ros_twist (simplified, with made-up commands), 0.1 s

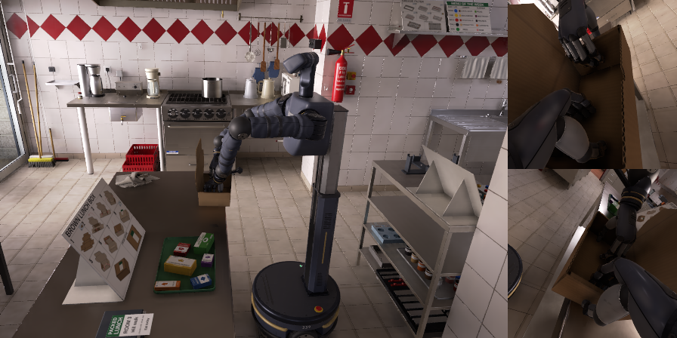R 453 -150 917, 1 3 -100, 18 98 3, 23, tips 16 30 122, 21 67 124, 4 69 124, -13 70 122, -27 72 109. L 481 16 897, 1 0 -100, -40 91 -1, 51, tips 15 -13 124, 21 -80 125, 4 -80 125, -13 -81 121, -27 -83 110. Base. Camera 538 1677 1740, -14 -91 -38, -99 13 3

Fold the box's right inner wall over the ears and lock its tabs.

right_twist: {linear: {x: 0.004, y: -0.012, z: -0.007}, angular: {x: -0.19, y: 0.04, z: 0.09}}
right_gripper: {position: 0.006}
right_thumb: {thumb_x: 0.000, thumb_y: 0.017, thumb_z: -0.011}
right_index: {index_x: -0.005, index_y: -0.015, index_z: -0.006}
right_middle: {middle_x: 0.005, middle_y: -0.013, middle_z: -0.005}
right_ring: {ring_x: 0.000, ring_y: -0.014, ring_z: 0.000}
right_little: {little_x: 0.000, little_y: -0.013, little_z: 0.000}
left_twist: {linear: {x: 0.000, y: 0.000, z: 0.000}, angular: {x: 0.00, y: 0.00, z: 0.00}}
left_gripper: {position: 0.050}
left_thumb: {thumb_x: 0.000, thumb_y: -0.002, thumb_z: 0.011}
left_index: {index_x: 0.000, index_y: 0.000, index_z: 0.000}
left_middle: {middle_x: 0.000, middle_y: 0.000, middle_z: 0.000}
left_ring: {ring_x: 0.000, ring_y: 0.000, ring_z: 0.000}
left_little: {little_x: 0.000, little_y: 0.000, little_z: 0.000}
cmd_vel: {linear: {x: 0.000, y: 0.000}, angular: {z: 0.00}}
